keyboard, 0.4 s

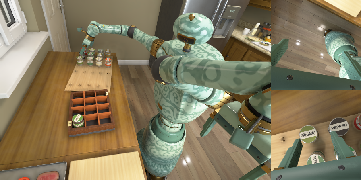R -351 528 1071, -48 88 -3, -6 0 100, 61. L 254 311 175, 0 100 0, -40 0 91, 110. Base. Camera 649, 8 63 77, 99 -13 0

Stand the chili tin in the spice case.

R> a22 f3 w93 e8 j1
